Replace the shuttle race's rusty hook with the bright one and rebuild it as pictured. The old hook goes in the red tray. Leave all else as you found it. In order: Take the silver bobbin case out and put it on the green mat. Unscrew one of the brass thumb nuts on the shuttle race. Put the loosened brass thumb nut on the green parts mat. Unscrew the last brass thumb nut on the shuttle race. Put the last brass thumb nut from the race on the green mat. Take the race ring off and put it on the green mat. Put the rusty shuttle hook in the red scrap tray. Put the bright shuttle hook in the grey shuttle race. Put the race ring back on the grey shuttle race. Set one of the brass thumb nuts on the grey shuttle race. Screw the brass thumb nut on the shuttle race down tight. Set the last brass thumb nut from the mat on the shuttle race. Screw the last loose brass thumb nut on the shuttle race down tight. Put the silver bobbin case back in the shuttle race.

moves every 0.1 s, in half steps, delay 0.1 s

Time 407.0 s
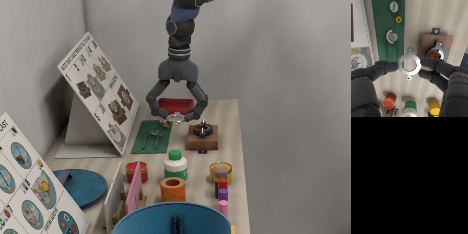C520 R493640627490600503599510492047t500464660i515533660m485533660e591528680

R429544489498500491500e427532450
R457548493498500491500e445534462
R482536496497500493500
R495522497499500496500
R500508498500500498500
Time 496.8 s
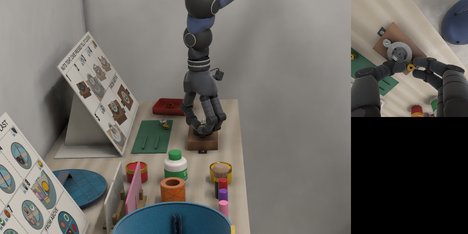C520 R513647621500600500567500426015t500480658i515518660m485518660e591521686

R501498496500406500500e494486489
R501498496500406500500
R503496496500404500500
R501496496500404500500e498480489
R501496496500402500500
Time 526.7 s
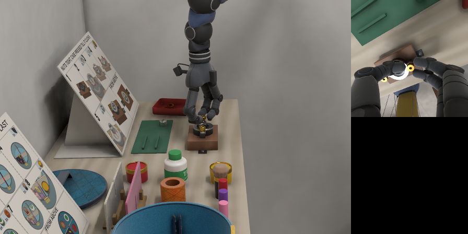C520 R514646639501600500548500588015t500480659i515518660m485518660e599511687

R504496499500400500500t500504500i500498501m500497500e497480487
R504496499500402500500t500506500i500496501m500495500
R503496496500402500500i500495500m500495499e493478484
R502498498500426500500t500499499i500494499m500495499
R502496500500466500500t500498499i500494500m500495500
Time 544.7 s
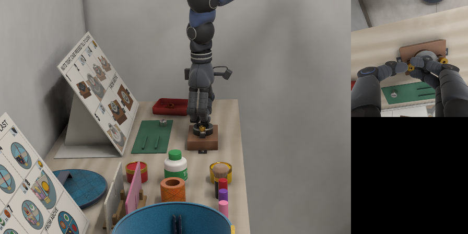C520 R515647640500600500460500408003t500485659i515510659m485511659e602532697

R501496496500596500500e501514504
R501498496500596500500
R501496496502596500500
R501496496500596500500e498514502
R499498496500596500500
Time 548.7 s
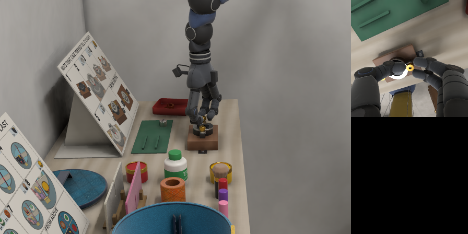C520 R515647639500600500540500592015t500480658i515518660m485518660e599512688

R502494498500400500500t500505500i500495500m500496500
R504498499500400500500e495482487
R502496498500410500500t500505500i500495500m500496500
R502496498500446500500t500499500i500495500m500496500
Ri500495500m500496500
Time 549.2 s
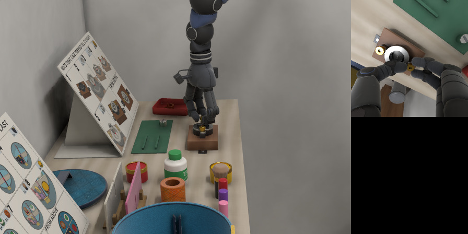C520 R515647639500600500452500588008t500483659i515513660m485514660e598506684

Ri500495500m500501500
Rt500502499i500500499m500500499
R503498496500510500500t500505498i500498498m500498499
R503498496500544500500t500509496i500496497m500494498e503530517
R500498498500578500500t500509495i500494496m500494497
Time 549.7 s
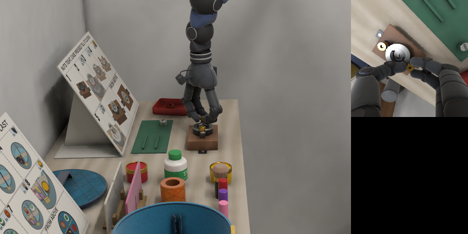C520 R515647639500600500448500585006t500483659i515510660m485513659e598506684

R500498500500594500500m500494497
R500496498502596500500t500508496i500494497m500494497
R500496498502598500500t500509495i500493497e499524512
R500496500500598500500m500494497
R500496500500596500500t500510495i500493497m500492497e500524510
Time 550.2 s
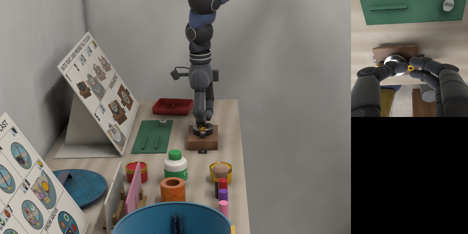C520 R514647639500600500527500596002t500485658i515509659m485511659e599513688

R502496500500596500500i500493497m500492496
R500496498502596500500
R502496500502596500500e502522511
R502496498502596500500
R502496498500596500500e502520509
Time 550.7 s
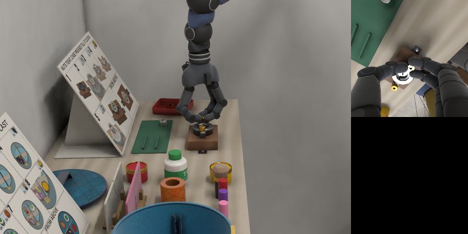C520 R514647639500600500592500539001t500485658i515507659m485511659e600519691

R502496498500596500500
R502496498502596500500
R502496498502596500500e502518509
R502496498500596500500
R503496496500596500500
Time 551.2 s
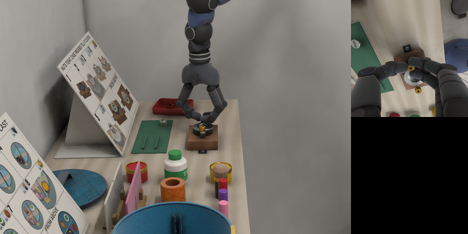C520 R514647640500600500587500451000t500486658i515507659m485511659e601524694

R503496496502596500500e499520506
R503496496502596500500
R503496496502596500500e501518506
R503496496500596500500
R501496496500596500500t500510494i500496498m500491495e499516504
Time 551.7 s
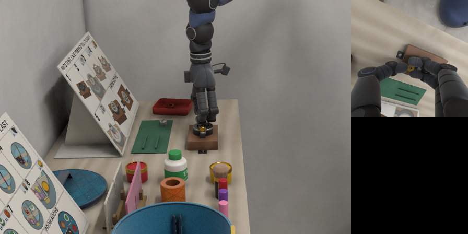C520 R515647640500600500516500401000t500486658i515507659m485511659e602529696

R501496496500596500500
R501496496502596500500e499514504
R501496496502596500500
R501496496502596500500e499516504
R499496496500596500500
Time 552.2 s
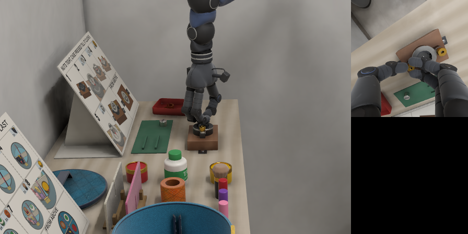C520 R515647640500600500433500426000t500486658i515507659m485511659e602532697

R499496496500596500500e498514502
R499496496500596500500
R499496496500596500500e498514502
R498496498500596500500
R498496498500592500500t500508495i500497498m500493496e498512502
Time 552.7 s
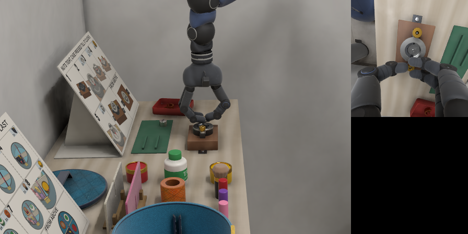C520 R516647639500600500400500507000t500486658i515507659m485510659e602536698

R498496498500560500500t500503499i500499500m500497499
Rt500499500i500501500m500501500e497490495
Rt500498500i500502500m500502500e497480493
Rt500497500i500504500m500503500
R502496500500498500500t500497499i500505500m500504500e500492498
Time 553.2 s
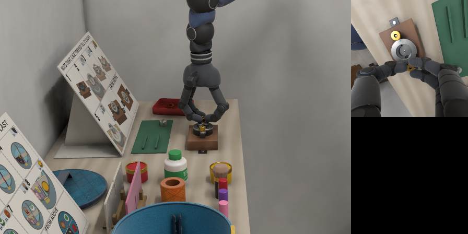C520 R515647639500600500413500549004t500483659i515507659m485512659e602534697

R502494500t500492501i500514501m500509500
R502488498t500494500i500515501
R503484496t500498500i500512501m500505501
R501480496i500503501e502486498
R500478498500498500500i500499500e501476494
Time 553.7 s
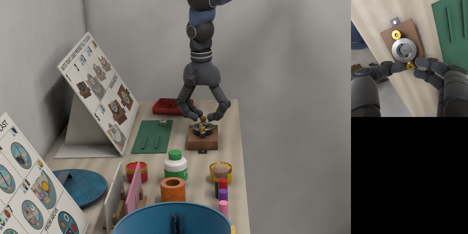C520 R515645639500600500413500549023t500476659i515523660m485521660e602532697

R500480498500486500500i500497500e500472492
R502484498500476500500e501478494
R502488498502482500500
hold
R500498498500498500500
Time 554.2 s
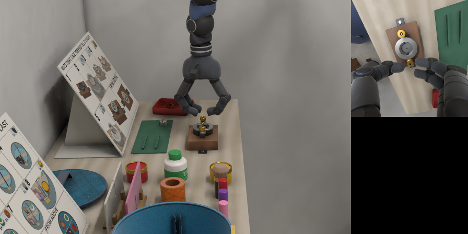C520 R515642639500600500408500538021t500477658i515521660m485521660e603526695

hold
hold
hold
R502498498500460500500i500499500m500499500
R502500498500420500500t500501500e499490496
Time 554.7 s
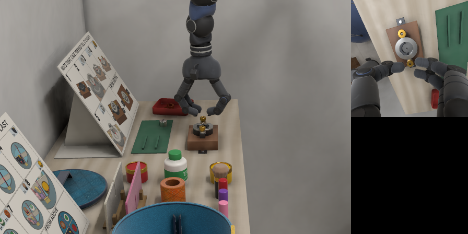C520 R515642639500600500407500537021t500477658i515521660m485521660e603526695

R502500500500404500500m500498499
R502500500500402500500m500499500
R502502500500402500500e497492495
R500502500500404500500
R500498498500404500500e497486493
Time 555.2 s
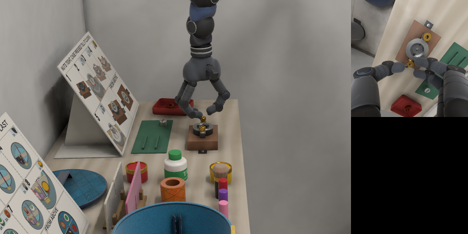C520 R515643640500600500410500456019t500478658i515520660m485520660e603523694

R502500498500402500500
R500502498500414500500e497492495
R500510500500452500500
R500512498
R500512498t500503499i500498499m500497499
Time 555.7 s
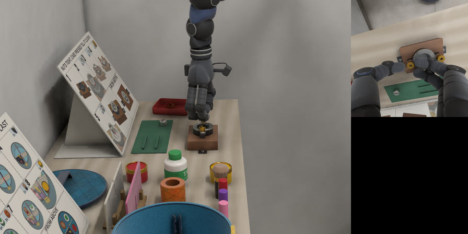C520 R515644640500600500465500406019t500478658i515520660m485520660e602520693

R500508498500500500500t500505500i500495500m500495500
Rm500495500
Rt500503501i500496501m500495501
Rt500503500i500495500m500495500
Rt500498500i500495500m500495500
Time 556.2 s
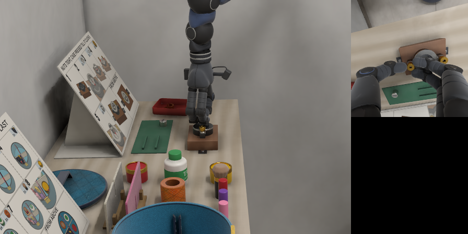C520 R515647640500600500466500406010t500483659i515515660m485515660e601521693

Ri500499500m500494500
R503498496500512500500t500500499i500499500m500498500
R503498496500548500500t500506498i500496498m500497498e501510504
R502498498502580500500t500510496i500493496m500495496
R503496496502594500500t500510496m500494496e500520508
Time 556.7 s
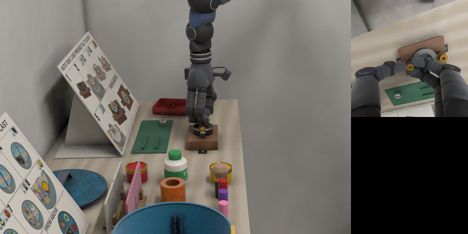C520 R515647640500600500452500412006t500483658i515512660m485510661e601522693

R503496496500596500500t500509495i500493496m500494496
R501496496500596500500t500509495i500493496m500493496e499520506
R501496496502596500500
R499494496502596500500t500510495i500492497m500492496e501516506
R499494496500596500500
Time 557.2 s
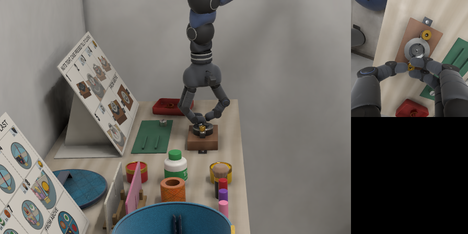C520 R516647639500600500402500482002t500485658i515510659m485509659e601526695

R499494496500590500500t500508496i500494497m500494497e499516504
R500496498500556500500t500503499i500499499m500498499
Rt500499500i500502500m500501500
R500496498t500498500i500503500m500501500
R500496498502498500500t500497499i500504499m500502499
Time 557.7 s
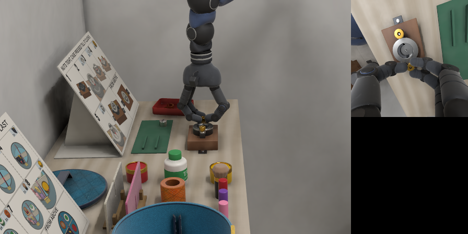C520 R515647639500600500409500542004t500484659i515510659m485511660e602529696

Rt500496499i500505499m500504499
R503494496t500493501i500509501m500510500
R502488498t500496500
R500484498t500499500
R500480498m500502500
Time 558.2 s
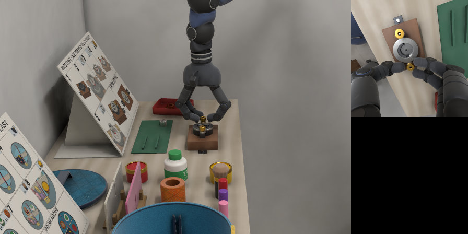C520 R515646639500600501409500541020t500477659i515519660m485519660e602528696

R501478496500498500500
R503480496500496500500
R502484498500494500500
R502490498500494500500
R500494498
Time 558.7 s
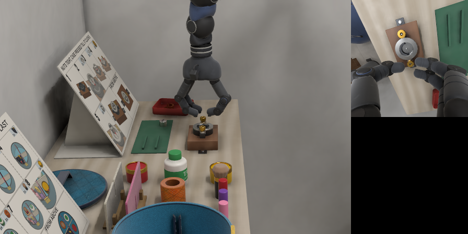C520 R515642639500600500408500538021t500478658i515521660m485521660e603527696

hold
hold
R502498498
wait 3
R500490498
R500486498500496500500t500497500i500502500m500502500
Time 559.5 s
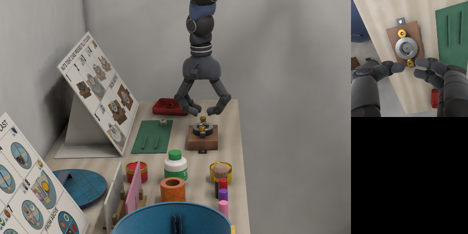C520 R515642639500600500407500537021t500478658i515521660m485521660e603527696

R496484501503474505500e508488502
R491488506506448511500i500502500e515488505
R483488515511426515500e517492508
R475494521513414515500e517496508
R468494524512412509500e508494502
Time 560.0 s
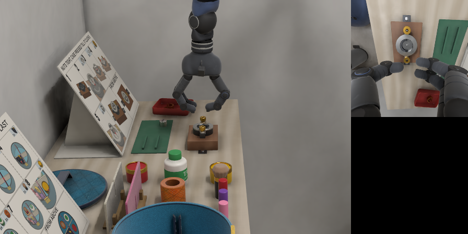C520 R513639641493600503400493503025t500475658i515523660m485523660e605524696

R466496526512414502500e497494495
R464498527513416499500e489492492
R464498527511416496500e484492488
R464498527521414506500e499510504
R466500528535412526500e531532529
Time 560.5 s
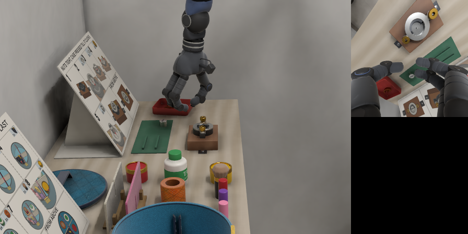C520 R503639649487599505429495429025t500475658i515523660m485523660e604520694

R470504528537412526500e535530530
R468506526532416511500e514512511
R464508525528418496500e491498494
R464512523525420487500e477494485
R468516524521420480500e469494481
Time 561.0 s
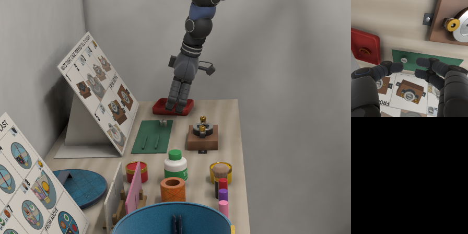C520 R492641657469594514502515401025t500475658i515523660m485523660e607523697

R473522523516420475500e455496472
R475526521511420470500e443494461
R481526514505418468500e434494453
R486522507499418467500
R493514503496430472500e439510459
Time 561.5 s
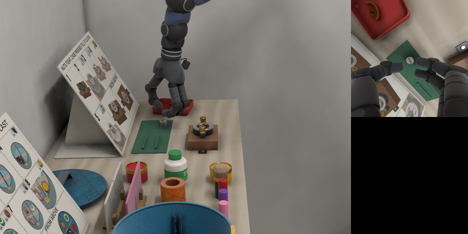C520 R485648663485599506573515433026t500475658i515523660m485523660e594520688

R496510499496448481500e455534478
R502506500496470489500e475538495
R502500498499488496500
hold
hold
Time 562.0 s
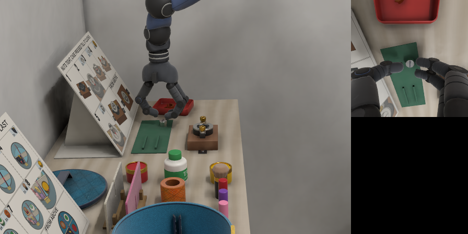C520 R484652664500600499595500468026t500475658i515523660m485523660e586524683

hold
hold
R502504498e492518500
R502512498e493530505
R500514498500498500500e492536507
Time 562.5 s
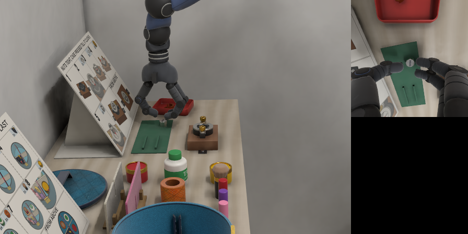C520 R484652663500600500595500468026t500475658i515523660m485523660e585525683

R501510496e491532504
R503504496e495526505
R502502498e497524505
Re497518504
hold
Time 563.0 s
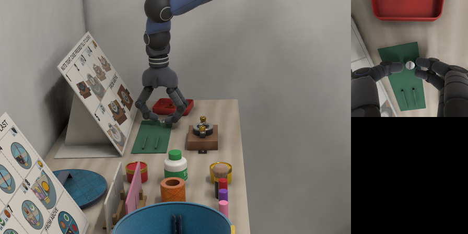C520 R484655663500600500595500469026t500475658i515523660m485523660e585531685

hold
Rt500505500i500496500m500496500
Rt500506500i500495500m500495500
Ri500495500m500495500
Rt500503500i500495500m500495500
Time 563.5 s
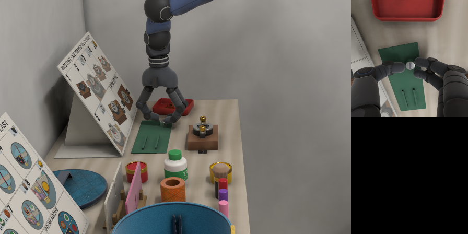C520 R484655663500600499595500469017t500480658i515520660m485519660e586531685

Rt500502500i500495500m500495500
Rt500503500
Rt500499500i500499500m500499500
Rt500500499i500499499m500499499
Rt500502498i500497498m500498498
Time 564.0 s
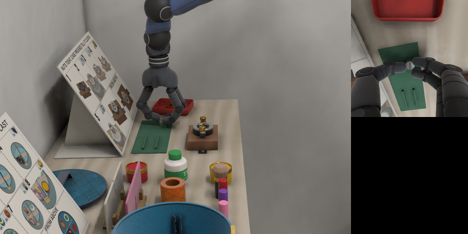C520 R484655663500600499595500469011t500481658i515515660m485515660e586531685

Rt500504499i500496499m500497499
Ri500497499
hold
Rt500503498
hold
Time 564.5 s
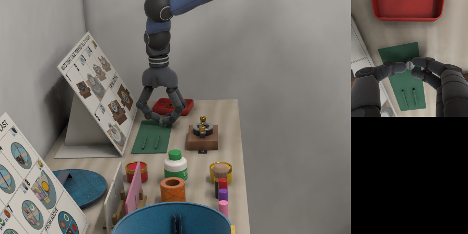C520 R484655663500600500595500469011t500482659i515515660m485515660e586531685

hold
R503492496
R503486496
R500478498
R500474498
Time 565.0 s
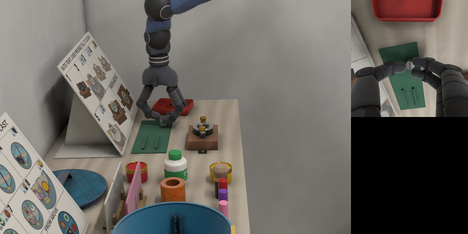C520 R484654663500600500595500469011t500482658i515515660m485515660e586531685

R503466495503498505500
R508458489506494511500
R521448478510492520500
R534442462513492525500
R550448445511490525500
